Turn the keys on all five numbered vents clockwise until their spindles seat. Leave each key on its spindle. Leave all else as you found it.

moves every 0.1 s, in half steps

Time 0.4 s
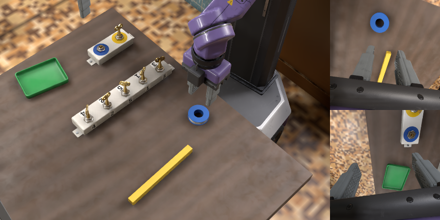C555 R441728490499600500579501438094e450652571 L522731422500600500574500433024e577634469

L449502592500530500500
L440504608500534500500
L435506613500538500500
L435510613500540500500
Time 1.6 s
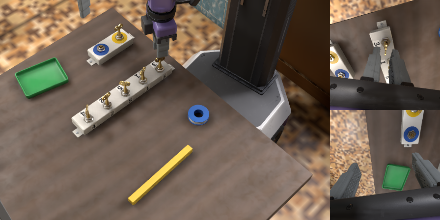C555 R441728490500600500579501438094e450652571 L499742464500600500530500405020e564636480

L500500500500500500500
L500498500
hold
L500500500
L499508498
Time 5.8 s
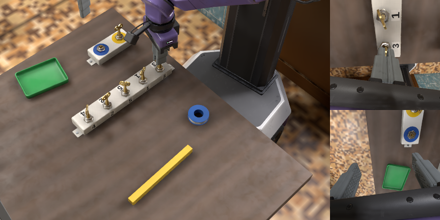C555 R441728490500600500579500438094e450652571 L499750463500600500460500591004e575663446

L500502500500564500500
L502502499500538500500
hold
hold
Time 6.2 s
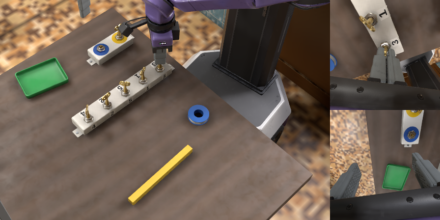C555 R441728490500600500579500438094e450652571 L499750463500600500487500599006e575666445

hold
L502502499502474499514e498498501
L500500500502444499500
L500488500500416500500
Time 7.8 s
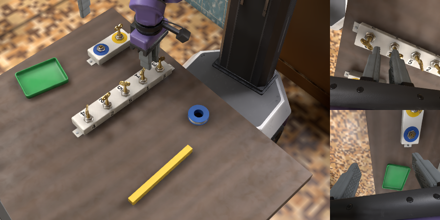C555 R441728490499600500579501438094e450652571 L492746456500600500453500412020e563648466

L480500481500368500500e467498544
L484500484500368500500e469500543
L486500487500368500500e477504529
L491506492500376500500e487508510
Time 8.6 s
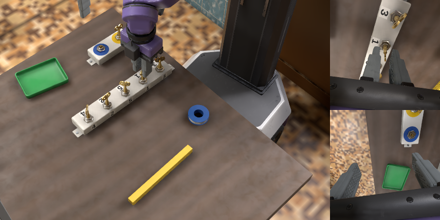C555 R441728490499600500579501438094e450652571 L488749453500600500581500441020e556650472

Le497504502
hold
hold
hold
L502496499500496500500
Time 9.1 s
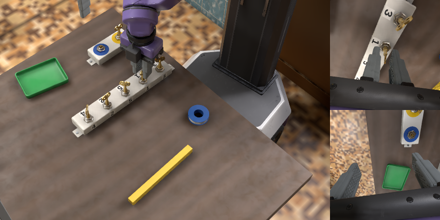C555 R441728490500600500579500438094e450652571 L488750453500600500584500446020e556651473

L502494499500494500500
hold
hold
hold
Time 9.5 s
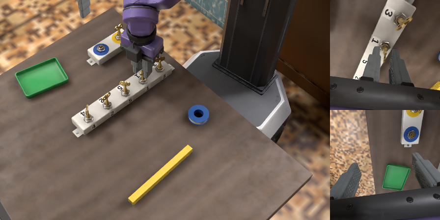C555 R441728490500600500579500438094e450652571 L488749453500600500586500449020e556650473

L500500500500536500487
L500500500500574500500
L502500499500606500500
L502500499500620500500
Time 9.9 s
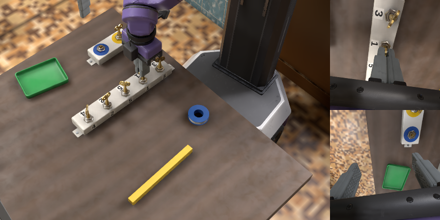C555 R441728490500600500579500438094e450652571 L488749453500600500568500427004e558651470

L502500499500626500500e523518455
L500500500500630500500
L500500500500630500500
L500500500500630500500
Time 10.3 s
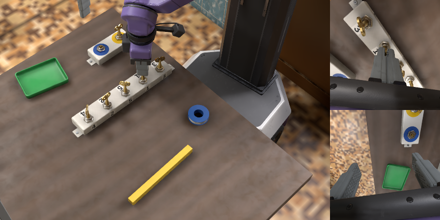C555 R441728490500600500579500438094e450652571 L488749453500600500485500401004e561655462

L500500500500628500500
L500500500501628502500e521532460
L500500500501628502500
L502500499500630500500
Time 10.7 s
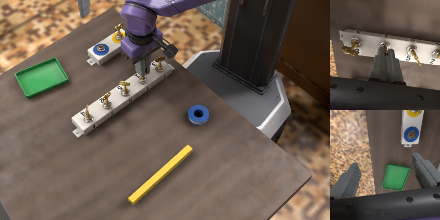C555 R441728490500600500579500438094e450652571 L488749453500600500418500443004e565660455

L500500500500630500500e515536470
L500500500500628500500
L500500500500624500500
L500500500500618500500e515534478
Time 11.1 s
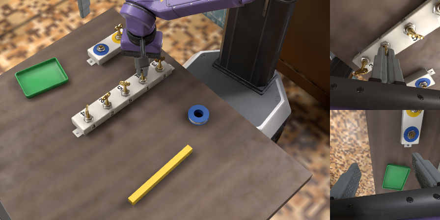C555 R441728490500600500579500438094e450652571 L488749453500600500402500520004e567666450

L500500500500600500500
L501500502500578500500
L503500501500546500500
hold
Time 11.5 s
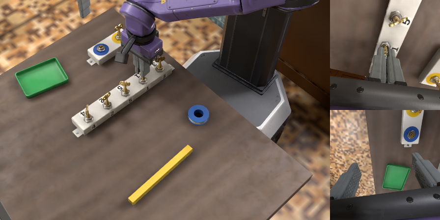C555 R441728490500600500579500438094e450652571 L488749453500600500424500565006e568670448

hold
hold
L500500500500472500514
L500498500500442500500
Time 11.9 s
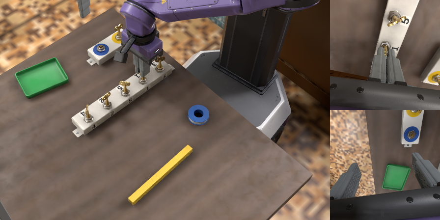C555 R441728490500600500579500438094e450652571 L488749453500600500426500567006e568670448

L500486500500416500500e494474513
L501476502500402500500e497464515
L500472500500388500500e496458521
L499480498500376500500e490458527
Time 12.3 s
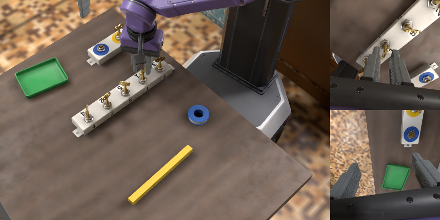C555 R441728490500600500579500438094e450652571 L488747453500600500402500521020e567664451

L495488496500370500500e485464530
L494494494500368500500
L491498492500368500500
L490500490500368500500
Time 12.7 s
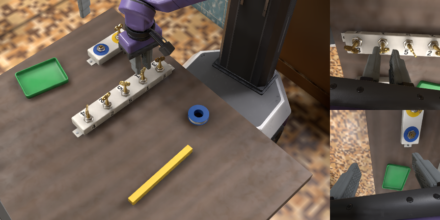C555 R441728490499600500579501438094e450652571 L487745452500600500424500435020e564658456

L486500487500368500500
L486498487500368500500e475490533
L485500486500368500500
L485500486500368500500
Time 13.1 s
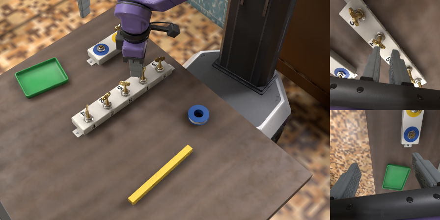C555 R441728490499600500579501438094e450652571 L484745449500600500498500400020e560655463

L484500484500368500500
L484498484500368500500
L484498484500368500500
L485498486500368500500e481512515
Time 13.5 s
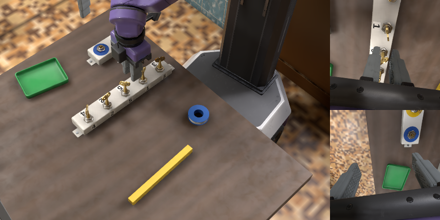C555 R441728490499600500579501438094e450652571 L481745446500600500573500432020e554656470

L485500486498368501500e488518502
L486502487500368500500e493522492
L487502489500368500500e493518500
L490500490500366500500e494516497
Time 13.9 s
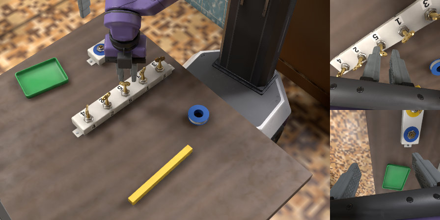C555 R441728490499600500579501438094e450652571 L478745444500600500600500508020e552659470

L491500492498366501500e495512499
L493500492498368501500e496508500
L495506496500378500500e491508508
L498514497500390500500
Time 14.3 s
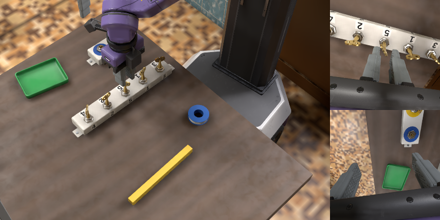C555 R441728490499600500579500438094e450652571 L477745443500600500562500579020e551661470

L499524498500412500500
L500526500500436500500
L500520500500466500500
hold
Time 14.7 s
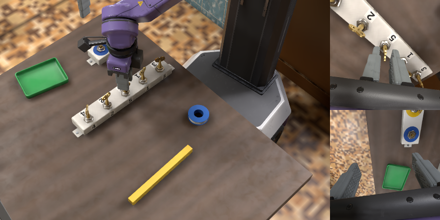C555 R441728490500600500579500438094e450652571 L477749443500600501521499598020e549663472

hold
hold
L500498500500536500487
L500496500500574500500
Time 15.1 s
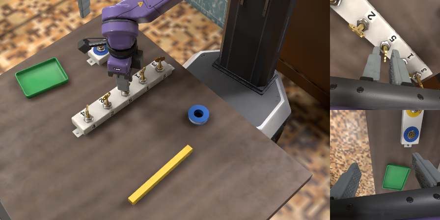C555 R441728490499600500579500438094e450652571 L477750443500600500521500598020e549663472

L500496500500606500500
L500498500500620500497e514506476
L500500500501626502500
L500500500501628502505
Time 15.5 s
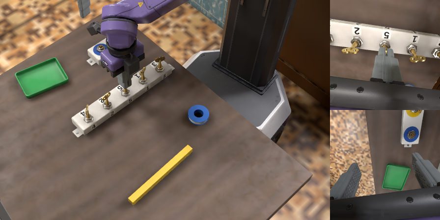C555 R441728490500600500579500438094e450652571 L477749443500600500582500557002e551664468

L500500500500630500500
L500500500500630500500
L501500502500630500500e512516472
L500500500500628500500
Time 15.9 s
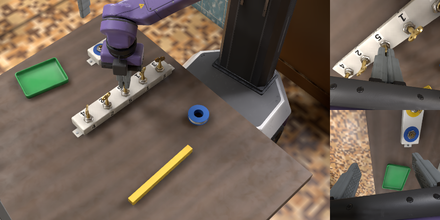C555 R441728490500600500579500438094e450652571 L477749443500600500598500478004e553666464

L501500502500628500500
L502500499500628500500
L500500500502628499500
L500500500500628500500e510522478
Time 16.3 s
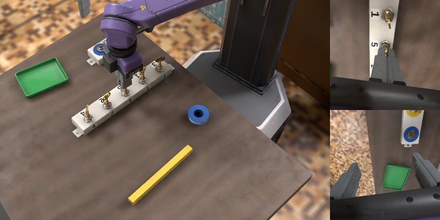C555 R441728490500600500579500438094e450652571 L477749443500600500560500420004e555669460

L500500500500624500500
L502500499500618500500
L502500499500600500500
L500500500500578500500
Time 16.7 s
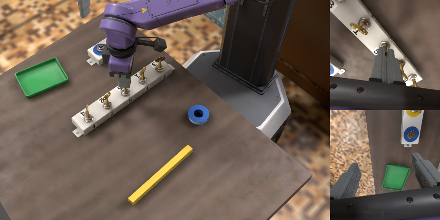C555 R441728490500600500579500438094e450652571 L477749442500600500480500402004e557672457

L500500500500546500500
hold
hold
hold
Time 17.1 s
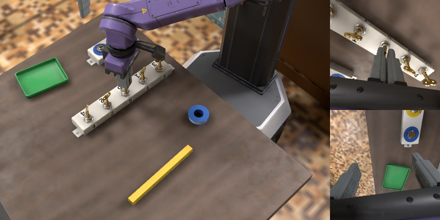C555 R441728490500600500579500438094e450652571 L477749443500600500461500408006e557673456

L500500500500474500516
L500498500500448500500e499494503
L500484500500430500500
L499470498498428501500
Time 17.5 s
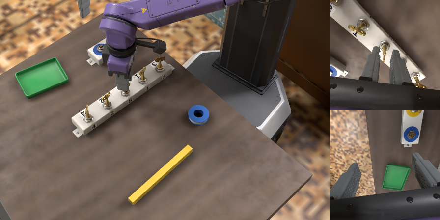C555 R441728490500600500579500438094e450652571 L477749442500600500480500402022e557672457

L487466489499426505500
L473472476495424512500
L456484459495424519500
L448496449495428524500
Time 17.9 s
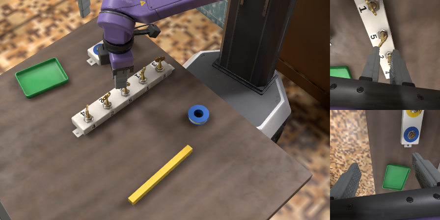C555 R441728490499600500579501438094e450652571 L473743439494600497533499406022e555669460

L454510455497436523500
L467518470498444517500
L484528484501458511500e496524500
L494530494501472506500
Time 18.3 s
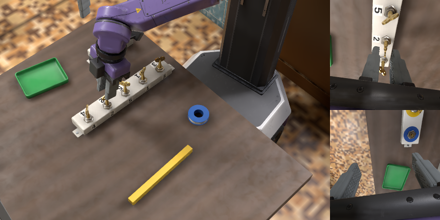C555 R441728490499600500579501438094e450652571 L466746433486599492565504424022e552673462

L499524498502486503500
L500512500
hold
hold
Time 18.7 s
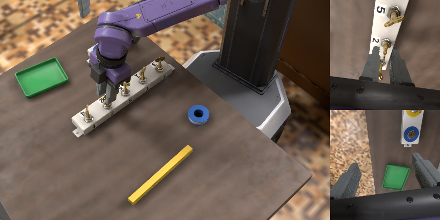C555 R441728490500600500579500438094e450652571 L466749432485598492570505428022e552675461

L500500500494536497486
L500500500487574494500
L500500500483608491500
L500500500481622490497
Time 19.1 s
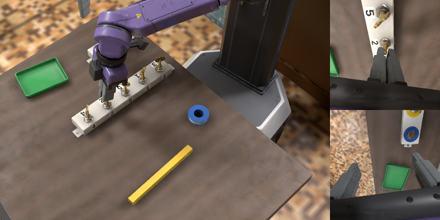C555 R441728490500600500579500438094e450652571 L466749432485598492547500412006e552676461

L500500500481628490500
L501500497480630489506
L502500496480630489500e507516489
L501500497478630490500
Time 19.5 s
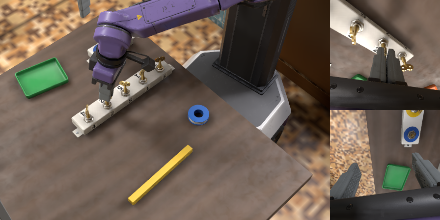C555 R441728490500600500579500438094e450652571 L466749432485599492459487410006e553678459

L502500499479630491497
L500500500478630490500
L500500500480630489500
L498500497478628490505e503516494
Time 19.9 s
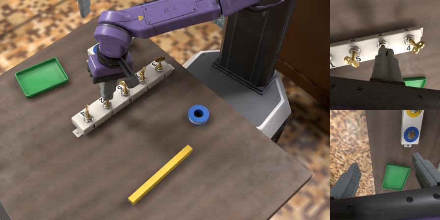C555 R441728490499600500579500438094e450652571 L466749433485599493406483471002e554680458

L499500494479628491500
L499500494479628491500
L502500499481626490500
L501500502481618490500
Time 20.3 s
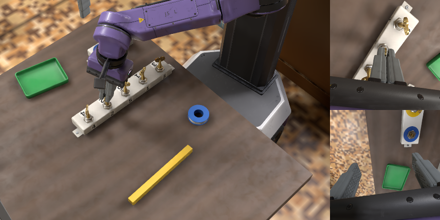C555 R441728490500600500579500438094e450652571 L466749432485599492414490549005e555682457

L499500503484600493500e503516494
L500500500487578494500
L499500498494546497500
hold
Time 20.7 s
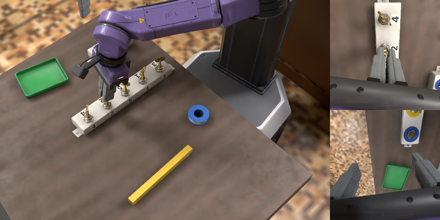C555 R441728490500600500579500438094e450652571 L466749432485599492448499585007e555684456

L500500500500506500500
hold
hold
L500500500504472502516
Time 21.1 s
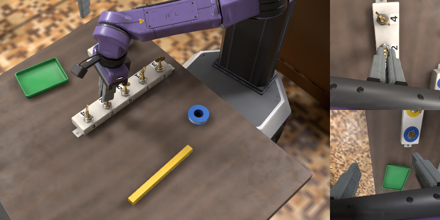C555 R441728490500600500579500438094e450652571 L466749432485599493452499588007e555685456

L500498500507442505500
L500480500513414506500
L500464500517400509500
L499458498518384511500
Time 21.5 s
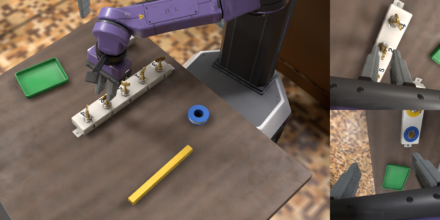C555 R441728490500600500579500438094e450652571 L466746432485599492418492557023e555681456

L496468498519374512500e501474506
L492480493521368516500e499484505
L489492488520366519500e499488505
L484498484522366522500e495490507
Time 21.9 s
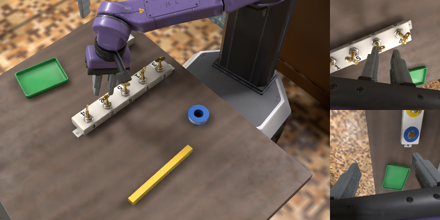C555 R441728490500600500579500438094e450652571 L464742431481598491408479468023e555677457

L482500480521366525500e495490507
L479498480523366528500e494494506
L477500481526368529500
L476500479529368530500
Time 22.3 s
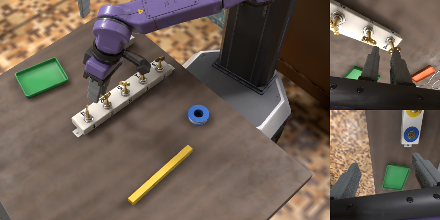C555 R441728490499600500579501438094e450652571 L460742427474596487467478408023e554676459

L478500478531368533500
L479498480533370534500
L480498481536372535500
L484500484539372533500
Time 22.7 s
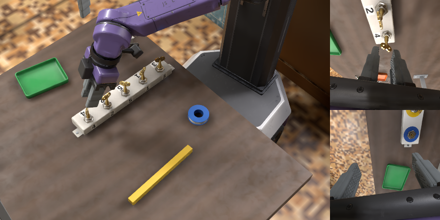C555 R441728490499600500579500438094e450652571 L457742424468593483539497408023e552675461

L486502487541374532500
L491512492540382530500e493504504
L494520494537394525500e494510506
L499534498530418520500e494514501
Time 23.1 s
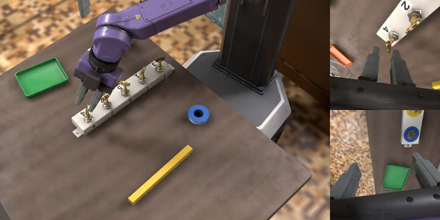C555 R441728490499600500579500438094e450652571 L454744422465592481591529470023e551676463

L500538500521442513500
L500530500513468506500
L500514500506486503500
hold
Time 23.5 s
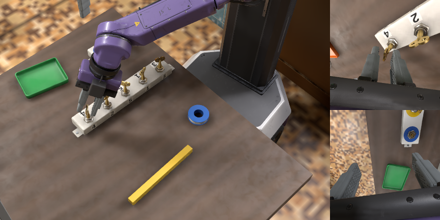C555 R441728490500600500579500438094e450652571 L454749422465592481594534491023e550679463

hold
L500498500
hold
hold
L500500500487530494485
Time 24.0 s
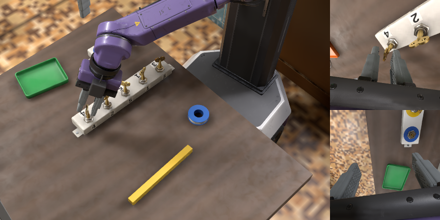C555 R441728490500600500579500438094e450652571 L454749422464591481593534490023e550679463

L500500500474562487500
L500500500464592481500
L501500502462602478500
L502500499458608475500
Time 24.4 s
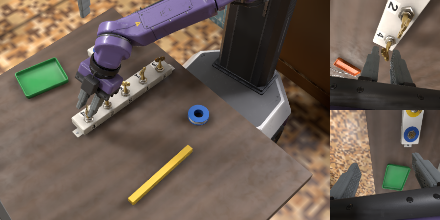C555 R441728490500600500579500438094e450652571 L454749422464591481575516436021e550680462

L502500499457608476500
L501500497457610476500
L500500500457610476500
L500500500457608476500e506510490
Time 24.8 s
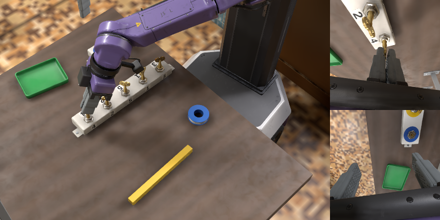C555 R441728490500600500579500438094e450652571 L454749422464591481524489404007e551680461

L500500500457608476500
L500500500458608475500
L501500497457610476500
L502500499457610476500
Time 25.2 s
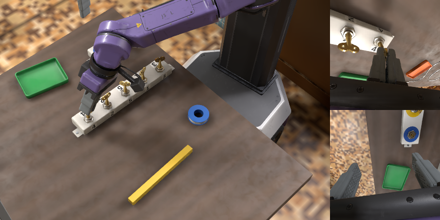C555 R441728490500600500579500438094e450652571 L454749422464591481456465417008e552682460

L500500500457610476500
L500500500458610475500
L500500500458608475500
L500500500459606477500
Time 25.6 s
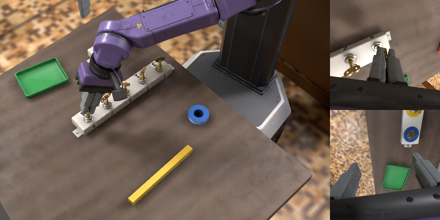C555 R441728490500600500579500438094e450652571 L454749422465592481409462484007e552683460

L500500500461600481500e507510489
L500502500468584484500
L500502500474566487500
L500500500483538491500
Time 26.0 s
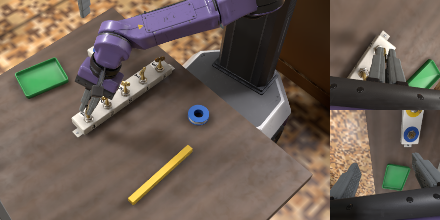C555 R441728490499600500579501438094e450652571 L454749422464591481411473538009e553685458

L500502500493518495500
hold
hold
hold
L500502500510476506540
